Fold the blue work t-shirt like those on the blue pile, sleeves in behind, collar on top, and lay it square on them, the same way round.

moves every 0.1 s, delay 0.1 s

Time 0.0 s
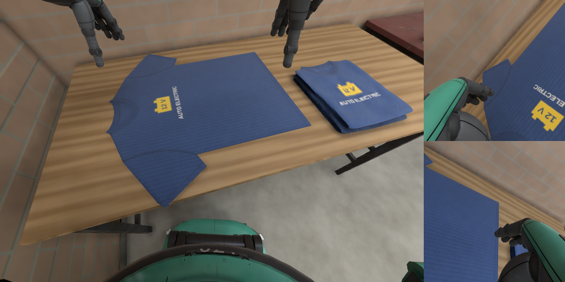C559 R533538336500600500505500600096t515488623i521606624m504606625r487607622l472604602e604522280 L434546349499600500495500400096t515512623i521394624m504394625r488393622l472396602e383544274 E503548

hold
E490497
E466491
E432483
E400474
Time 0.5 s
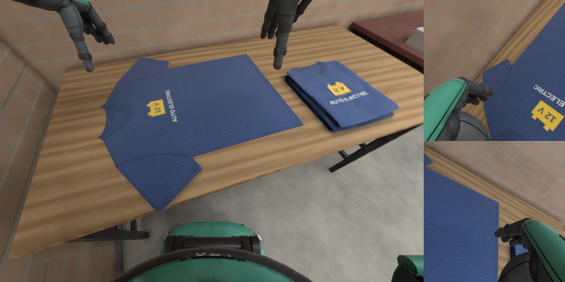C557 R521538339500600500494500600096t515488623i521606624m504606625r487607622l472604602e598522291 L422547340499600500506500400096t515512623i521394624m504394625r488393622l472396602e380544261 E496546

E379469
E376468
E390472
E420479
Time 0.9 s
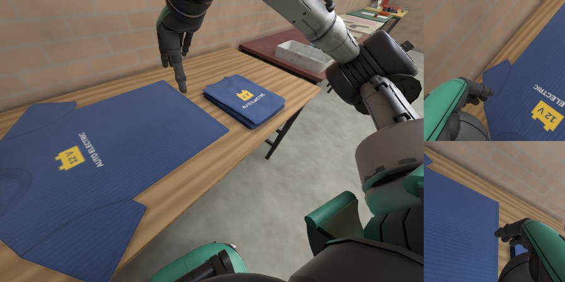C549 R473541337500600500451500587096t515488623i521606624m504606625r487607622l472604602e563525327 L383549295499600499548500413096t515512623i521394624m504394625r488393622l472396602e379547206 E470539

hold
hold
hold
hold
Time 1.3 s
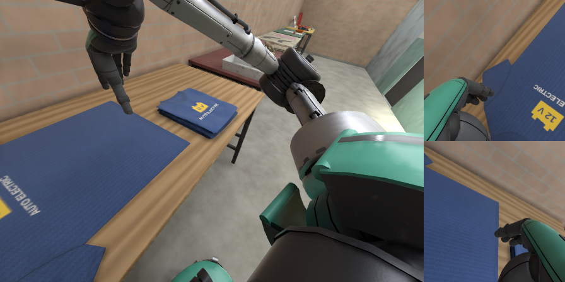C544 R452542329500600500434500575096t515488623i521606624m504606625r487607622l472604602e542526338 L373550269500600499566500425096t515512623i521394624m504394625r488393622l472396602e388548181 E458536

hold
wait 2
B501497504
B506489515
B514477532
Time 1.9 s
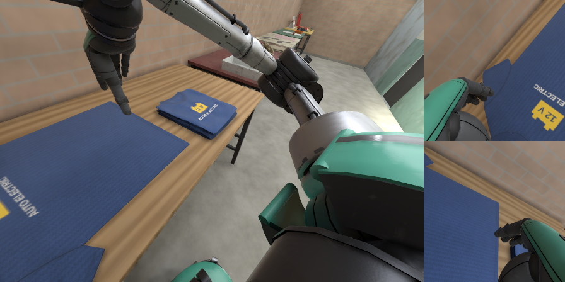C544 R451542329500600501434499575096t515488623i521606624m504606625r487607622l472604602e542526339 L372551269500600500566500425096t515512623i521394624m504394625r488393622l472396602e388548181 E458536

B521466549
B526458560
B528455565
B528457564
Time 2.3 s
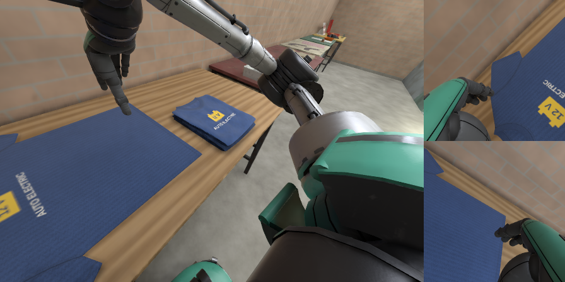C544 R451542329500600500434500575096t515488623i521606624m504606625r487607622l472604602e541526338 L372550269500600499566500425096t515512623i521394624m504394625r488393622l472396602e387548180 E458536

B524462557
L498500498 B519470544
B511481527
hold
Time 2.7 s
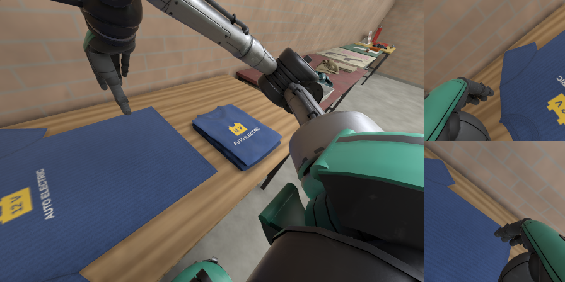C544 R451542329500600500434500575096t515488623i521606624m504606625r487607622l472604602e542526336 L372550269500600499566500425096t515512623i521394624m504394625r488393622l472396602e387548180 E458536

hold
hold
hold
hold
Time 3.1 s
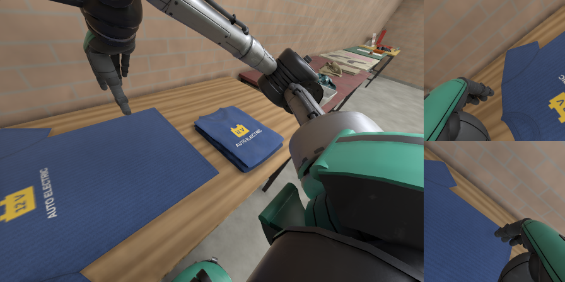C544 R451542329500600501434499575096t515488623i521606624m504606625r487607622l472604602e542526339 L372550269500600500566500425096t515512623i521394624m504394625r488393622l472396602e388548181 E458536

hold
hold
hold
hold
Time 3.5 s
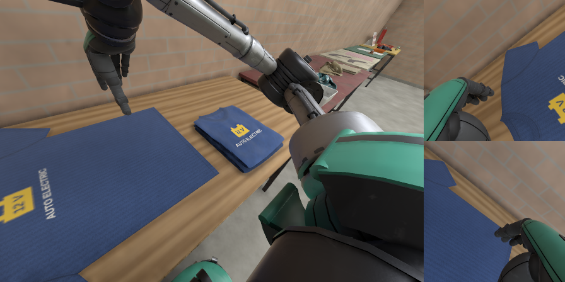C544 R451542329500600500434500575096t515488623i521606624m504606625r487607622l472604602e542526338 L372550269500600499566500425096t515512623i521394624m504394625r488393622l472396602e388548180 E458536

hold
E504501
E523504
E554508
E588513
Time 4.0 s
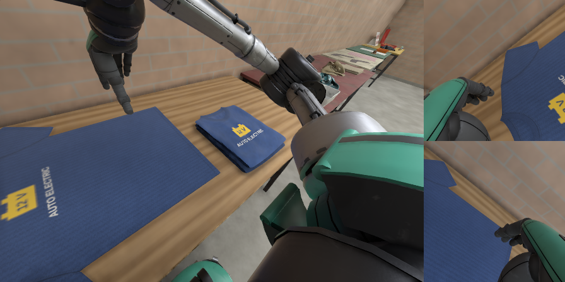C545 R456542331500600500438500578096t515488623i521606624m504606625r487607622l472604602e547526336 L374550275500600499562500422096t515512623i521394624m504394625r488393622l472396602e385548186 E461536

E612516
E620517
E610516
E583512
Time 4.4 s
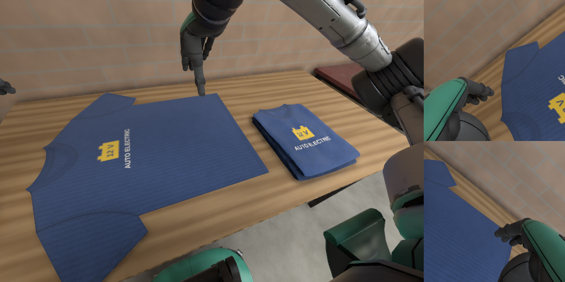C550 R497540340500600500472500596096t515488623i521606624m504606625r487607622l472604602e583524310 L400548319499600499528500404096t515512623i521394624m504394625r488393622l472396602e376546232 E483540

hold
hold
hold
hold
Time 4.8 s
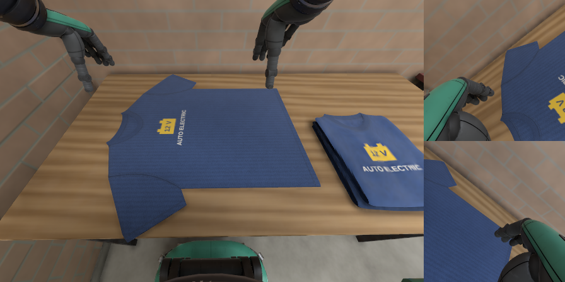C553 R527539336500600500500500600096t515488623i521606624m504606625r487607622l472604602e601523284 L428547343499600500500500400096t515512623i521394624m504394625r488393622l472396602e381545266 E500542

hold
hold
hold
R505505505t500504501i500496501m500496500r500496500l500497502 L499505504t500496501i500504501m500504500r500505500l500503502
R509512511t500510501i500490501m500490500r500490500l500493504 L498510510t500490501i500510501m500510500r500510500l500507504
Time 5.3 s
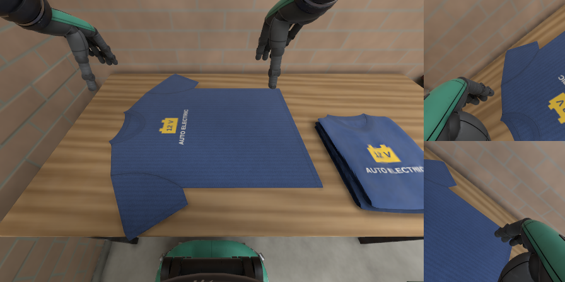C553 R528540337500600501500499600096t515489623i521605625m504606625r487606622l472604603e602524283 L428548344499600500500500400096t515511623i521395625m504395625r488394622l472396603e382545267 E500542

R513516516t500511501i500488501m500488500r500488500l500491504 L498514513t500489501i500512501m500512500r500512500l500509504
R514517518t500513500i500488500m500488500r500488500l501491504 L498515515t500487500i500512500m500512500r500512500l501509504
R516520520t500512500i500489500m500488500r500488500l501492503 L497517516t500488500i500511500m500512500r500512500l501508503
R517521521t500505500i500498500m500499500r500494500 L497518517t500495500i500502500m500502500r500506500l500505502
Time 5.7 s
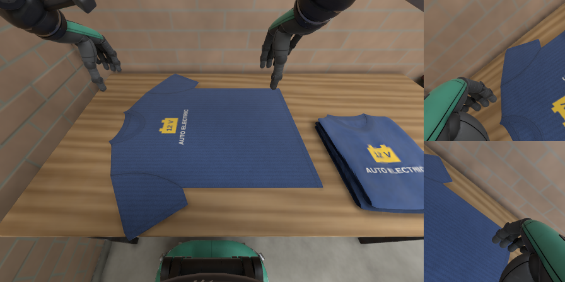C553 R533547343500600500500500600074t515502624i521591626m504592625r488592622l472594607e604527281 L427554350499600499500499400074t515498624i521409626m504408625r488408622l472406607e383547268 E500542

R519523522t501518500i500491500m500494500r500495500l500494501 L497520519t501481499i500510500m500506500r500505500l500506501
R520524524t500503500i500497500 L497521521t500497500i500503500l500504501
R520526525t500511500i500495500m500496500 L496522521t500489500i500506500
R521526526t499494500i500501500m500498500r500499500 L496522521t499506500i500498500
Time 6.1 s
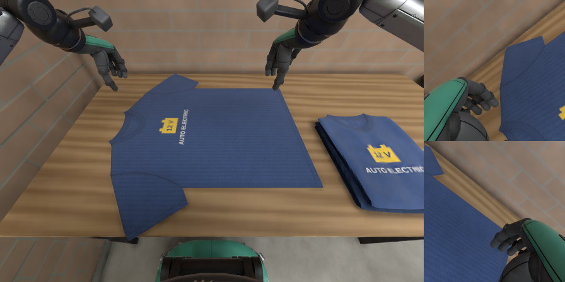C553 R541557354500600500500500600055t516514625i521583626m504585625r488586622l473587609e606531279 L426563358500600499500499400054t516486624i521417626m504415625r488414622l473413609e385550270 E500542

R521527526 L496522522
R522527527t500494500e501507498 L497523522
R522527527e499505500 L496524523
R522527527 L496524523
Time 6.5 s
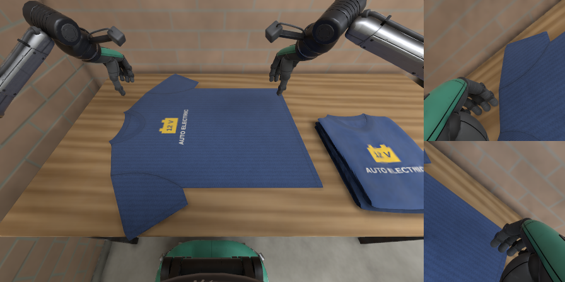C553 R552570367500600500500500600059t515510625i521584626m504584625r488585622l473587609e606536278 L424574369500600499500499400059t515490624i521416626m504416625r488415622l473413609e390554274 E500542

R521527526 L496523522
R521527526 L496522521
R520526525 L496521521
R519524525 L497521520
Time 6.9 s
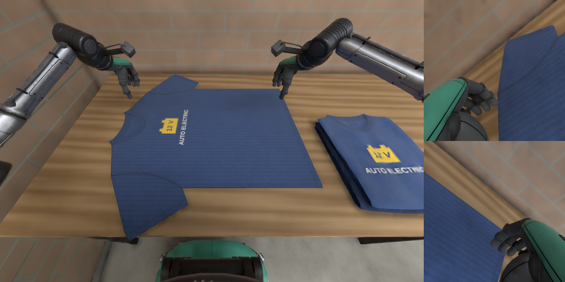C553 R561582378500600500500500600059t515509625i521584626m504584625r488585622l473587609e604540280 L422584379500600499500499400060t515490624i521416626m504416625r488415622l473413609e395556278 E500542

R518523523 L497520519
R517521522 L497518518
R515520520 L497516517
R514518518 L498515515
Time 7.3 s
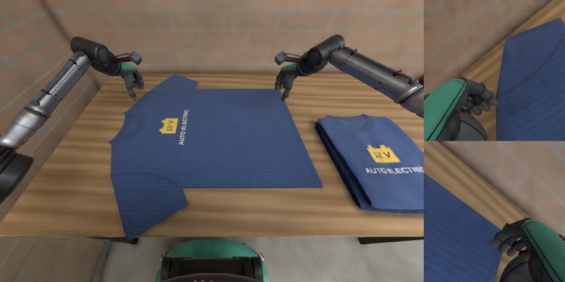C553 R568591387500600500500500600060t515509625i521584626m504584625r488585622l473587609e600542283 L421592386500600499500499400060t515490624i521416626m504416625r488415622l473413609e400557281 E500542

R513516516 L498514513
R511513513 L498511511
R506507507 L499506506
hold
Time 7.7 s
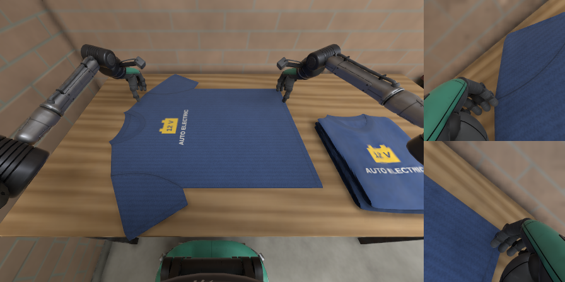C553 R573597393500600500500500600060t515509625i521584626m504584625r488585622l473587609e595545287 L420597391500600499500499400060t515490624i521416626m504416625r488415622l473413609e405557285 E500542

R500499500 L499499500
hold
hold
R500504499 L501503500500501500500
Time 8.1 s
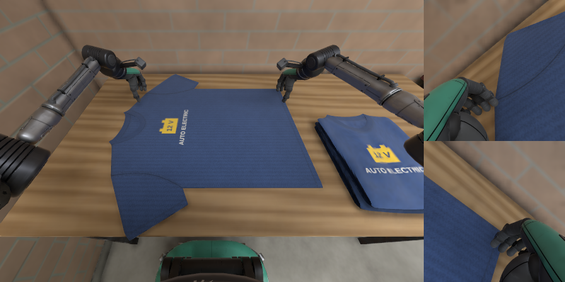C553 R573597394501600500500500600060t515509625i521584626m504584625r488585622l473587609e594545287 L420598392500600500500500400060t515490624i521416626m504416625r488415622l473413609e405557285 E500542

R500507499 L501507500
R499510499 L501510500
R499510499500500501500 L501511501
R499510498 L501511501
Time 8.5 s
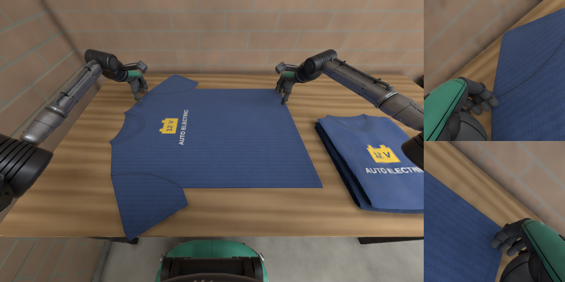C553 R573601393500600500500500600060t515509625i521584626m504584625r488585622l473587609e594547287 L420602392500600500499500400060t515490624i521416626m504416625r488415622l473413609e406558285 E500542

R499509498 L502509500
hold
hold
R500499500 L500499500
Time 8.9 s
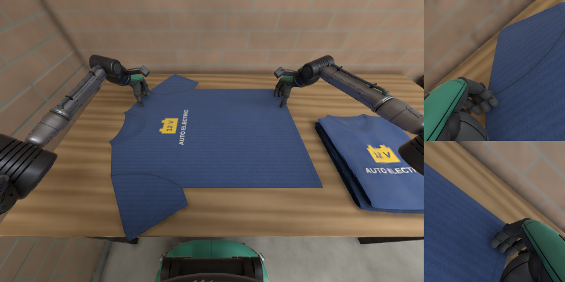C553 R573604393500600500500500600060t515509625i521584626m504584625r488585622l473587609e594548287 L421604392500600500499500400060t515490624i521416626m504416625r488415622l473413609e407559285 E500542

hold
L500500500
R500501500 L500501500
R500502500 L500502500
R500503500 L500503500
R500503500 L500503499
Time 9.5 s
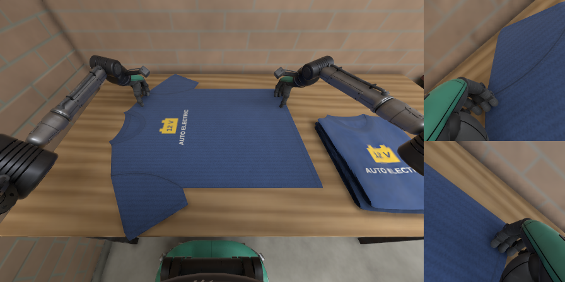C553 R573605393500600500500500600059t515509625i521584626m504584625r488585622l473587609e594548287 L421605392500600500499500400060t515490624i521416626m504416625r488415622l473413609e407559285 E500542

R500503499 L500503499
R500504499 L500503500
L500503500
L500504500
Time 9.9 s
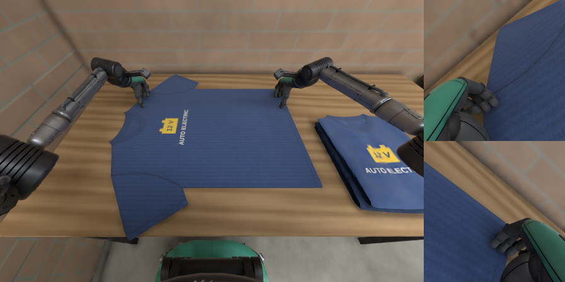C553 R573605393500600501500499600060t515509625i521584626m504584625r488585622l473587609e594548287 L421606392500600500499500400060t515490624i521415626m504416625r488415622l473413609e407560285 E500542

hold
Rt500500499 L500504500
R500505500
Ri500501499 L499505500
Lt501500500
Lm500499500
Li500500499
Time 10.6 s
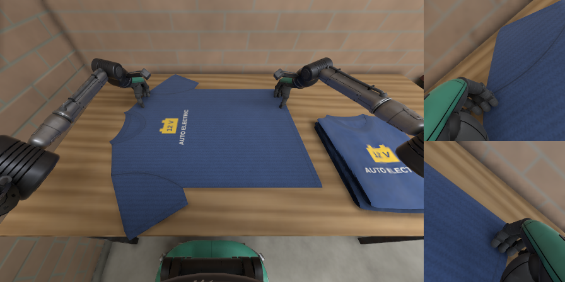C553 R573605393500600501500499600061t515509624i521585625m504584625r488585622l473587609e593548287 L420606393500600501499501400060t515491624i521416625m504416625r488415622l473413609e407560286 E500542

Rt500501501i500500501
Rm500501501
Lt501500501m500499501
Rt500504500i500497500m500498500r500497500l500496500 Lt500497501i500504501m500502501r500503500l500502500
R500505498t500505500i500496500m500495500r500495500l500493500 L500505499t500495500i500506500m500505500r500505500l500504500
R500505497i500496500r500495500 L500505497t500496500i500506501r500505500l500504500
R500504496t500505500i500495500m500495500r500495500l500494500 L499505496i500505500m500505500r500505500l500504500
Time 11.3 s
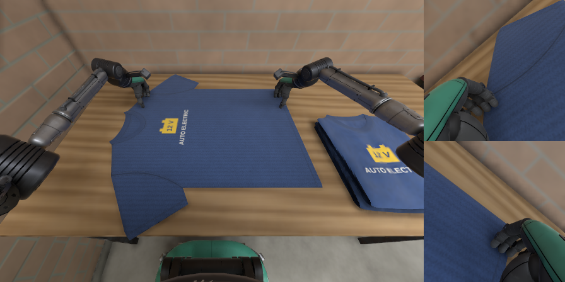C553 R573605393500600501500499600056t515511624i521582626m504582625r488582622l473581609e594548287 L421606392500600500499500400055t514490625i521419625m504419625r488418622l473416610e407560285 E500542

R500505496i500495500m500495500r500495500l500493500 L499505496t500496500i500505500m500505500r500505500l500504500
R500505496t501504500i500495500m500495500r500495500 L500505496t500496500i500505500m500505500r500505500
R501505496t501504500i500495500m500495500r500495500l500494500 L500505496t500496500i500505500m500505500r500505500l500504500
R500505496t501504500i500495500m500495500r500495500l500494500 L499505497t500496500i500505500m500505500r500505500
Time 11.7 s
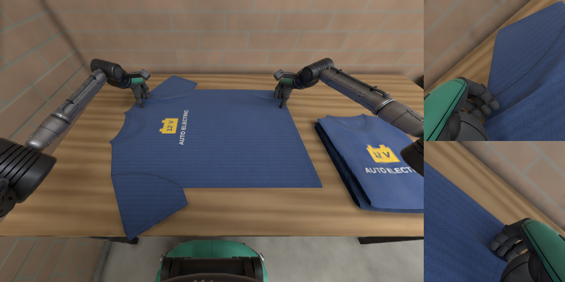C553 R573605391500600501500499600046t514516624i521578626m504576625r488576622l472574609e595548286 L421606391500600500499500400045t514484624i521424625m504424625r488424622l473421609e406561284 E500542

R500505496t501504500i500494500m500495500r500495500l500495500 L499505497t501496500i500505500m500505500r500505500l500504500
R501505496t501504500i500494500m500496500r500495500l500495500 L499505496t501496500i500505500m500505500r500505500l500504500
R501505496t501504500i500494499m500496500r500495500l500495500 L499505496t500496500i500505500m500505500r500505500l500504500
R500505496t500504500i500494499m500496500r500495500l500495500 L500505496t500496500i500505500m500505500r500505500l500504500
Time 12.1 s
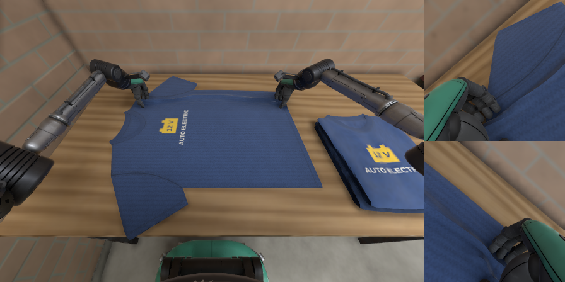C553 R573605390500600501500499600036t515521624i521572626m504571625r488570622l472567609e597549285 L421606390500600500499500400035t515480624i521429625m504430625r488430622l473426609e404561283 E500542

R500505496t500504500i500494500m500496500r500495500l500495500 L500505496t500496500i500505500m500505500r500505500l500504500
R500505496t500503500m500496500r500495500l500495500 L499505496t500496500i500505500m500505500r500505500l500504500
R500505496t501503500i500496500m500496500r500495500l500496500 L499505496t500496500i500505500m500505500r500505500l500505500
R501505496t501503501i500495500m500496501r500495500l500496500 L499505496t500496500i500505500m500505500r500505500l500505500
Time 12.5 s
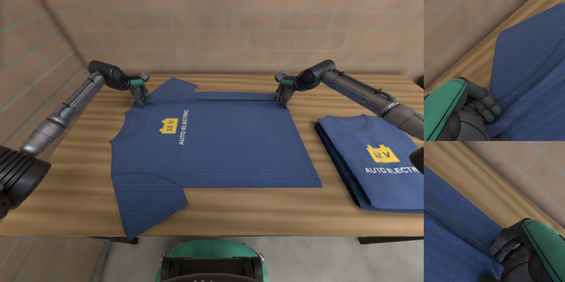C553 R573605389500600501500499600025t514526624i521567626m504566625r488563622l472561609e598549284 L421606388500600501499501400024t515475624i521434626m504436625r488437622l473431609e403562282 E500542

R501505496t501503501i500495500m500496501r500495500l500495500 L499505496t500496500i500506500m500505500r500505500l500505500
R501505496t500503500i500495500m500496500r500494500 L500505496t500496500i500506500m500505500r500505500l500506500
R500505496t500505500i500494500m500495500r500494500l501495500 L500505496t500496500i500506500m500505500r500505500l500506500
R500505496t500504500i500494500m500495500r500494500l501495500 L499505496i500506500m500505500r500505500l500506500
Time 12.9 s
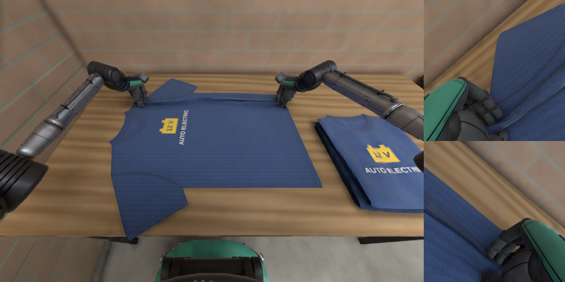C553 R573605387500600501500499600015t515531624i521562626m504561625r488557622l472556609e599549283 L421606387500600501499501400013t515469624i521440626m504442625r488443622l472437610e402563281 E500542

R500505496t500504500i500494500m500495500r500494500l500495500 L499505496t500497501i500506500m500505500r500505500l500506500
Rt500505500i500493499m500495500r500494500l500495500 Lt500496501i500506500m500505500r500505500l500506500
R501505498t500505500i500493499m500495500r500494499l500497500 Lt500496500i500507499m500505500r500506500l500506500
Rt500505500i500493499m500495500 Lt500494500i500507499m500506500l500506500
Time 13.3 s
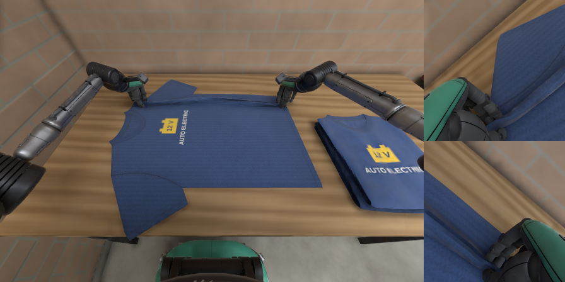C553 R573605387500600501500499600006t515534625i521555626m504555626r488550622l472550609e600549282 L421606386500600501499501400004t515466625i521446626m504447626r488449622l472445610e402563280 E500542

Rt500507499m500494499 Lt500493499i500506498m500506499l500505500
R501506499t500502499i500498499m500494499r500499500 Lt500496499i500503499m500502499
Rt500505499i500497499m500498499 Lt502479493i498511496m500507497
Rt502519494i499489496m501495497 Lt504465484i497518491m501511494
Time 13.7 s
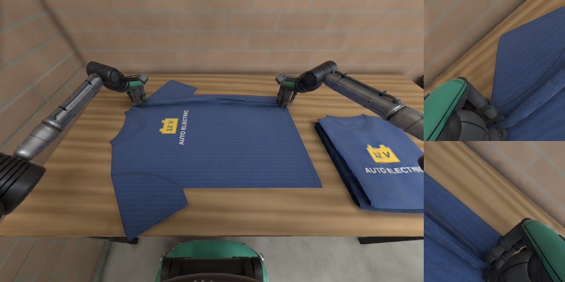C553 R573605387500600501500499600003t515534625i521554626m504552626r487547622l472549609e600549282 L421606386500600501499501400001t515466626i522450625m504449626r488452622l472450610e402563280 E500542

Rt504534485i498481492m501491495 L499505499t506455476i497524488m501514493
Rt506543477i497476488m501488493 Lt506456476r500501500
hold
hold
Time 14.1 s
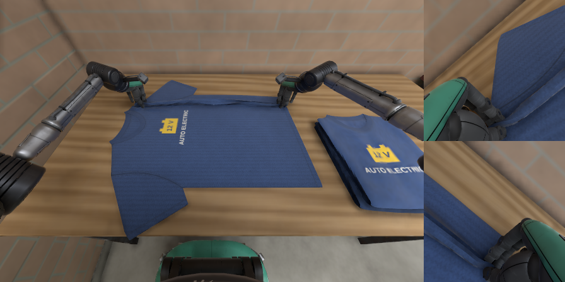C553 R573605386500600501500499600001t515537625i522554626m504553626r487547622l472549609e600549282 L421606386500600500499500400000t515464625i521449626m505450626r488453622l472451610e402563280 E500542

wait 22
R501500496 L500499497
R501494493 L499493493
R501488491499500499500 L499487491500499500500
R501482490 L500483489
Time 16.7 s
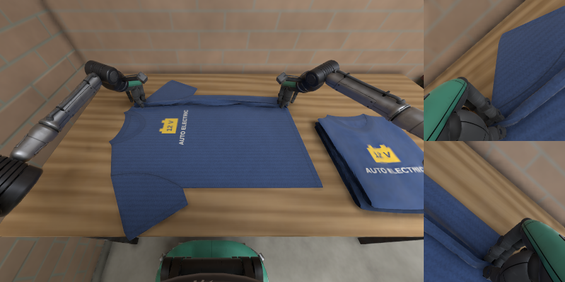C553 R573603384500600500500500600001t515538625i522554626m504553626r487547622l472549609e602547279 L420604383500600500499500400000t515464625i521449626m505450626r488453622l472451610e399562277 E500542

R501480488499501500500 L500480488
R500479487 L500479487
R500479486499500500500 L499479486
R501478485 L499479484
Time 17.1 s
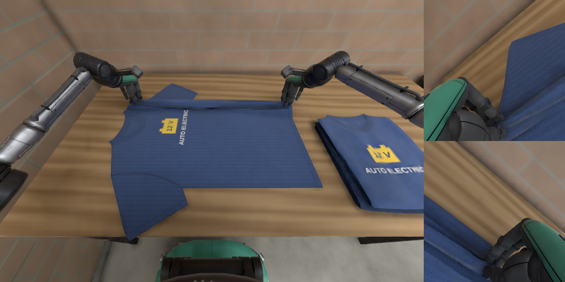C553 R573595379500600500501500600001t515538625i522554626m504553626r487547622l472549609e606544276 L421595378500600500500500400000t515464625i521449626m505450626r488453622l472451610e395561274 E500542

R501477483 L499477483
R500476482 L499476483
R500476482 L499476482
R501475482 L500476481
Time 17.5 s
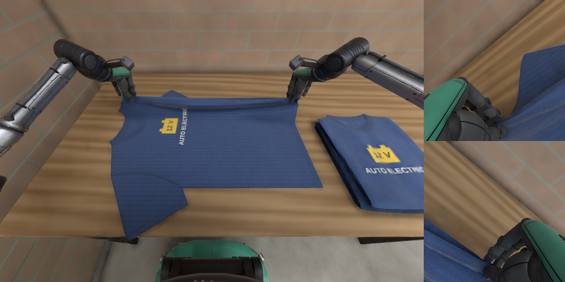C553 R573585372500600499501501600001t515538625i522554626m504553626r487547622l472549609e611541271 L420585371499600500500500400000t515464625i521449626m505450626r488453622l472451610e390558271 E500542

R501475481 L500476480499500499500
R500475480 L499475480
R500475479 L499475479
R500476479 L500475479
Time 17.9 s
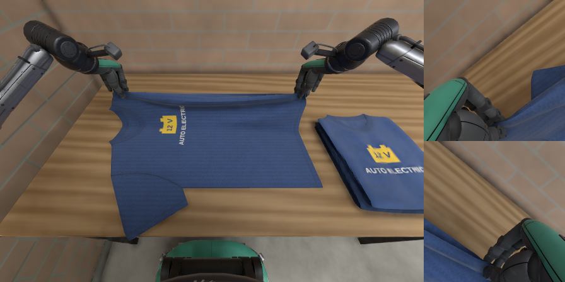C553 R573575365500600499501501600001t515538625i522554626m504553626r487547622l472549609e614538267 L420576363500600500500500400000t515464625i521449626m505450626r488453622l472451610e386556268 E500542

R500476479 L500476478
R500476479 L499477478
R500477478 L499478479
R500478478 L500478479e490488491
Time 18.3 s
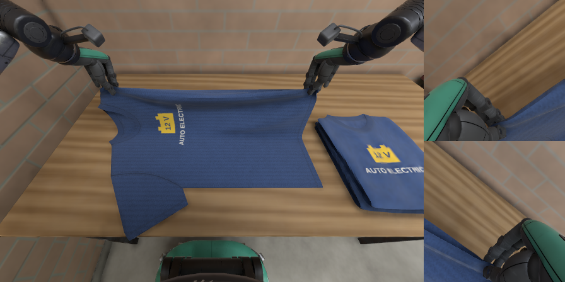C553 R573564354500600499501501600001t515538625i522554626m504553626r487547622l472549609e619534260 L420564353500600500500500400000t515464625i521449626m505450626r488453622l472451610e381551262 E500542

R500480479e506489488 L500479479
R500480480 L499480479
R500481481 L499481480
R500483481 L500483481
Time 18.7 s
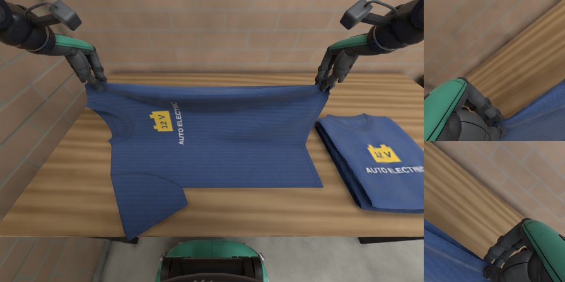C553 R573556346500600499501501600001t515538625i522554626m504553626r487547622l472549609e621530256 L420556345500600500500500400000t515464625i521449626m505450626r488453622l472451610e378547259 E500542

R500485482 L500485483
R500486484 L500486484
R500487486 L500488485500499499500
R500489488 L499489488
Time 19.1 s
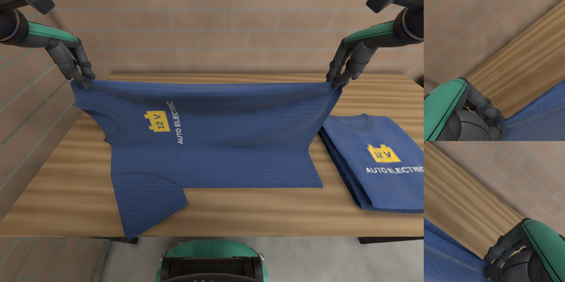C553 R573549338500600499501501600001t515538625i522554626m504553626r487547622l472549609e622528251 L421550337499600500500500400000t515464625i521449626m505450626r488453622l472451610e375544256 E500542

R500494492 L499494493
R500498497
L500500500
L500500500
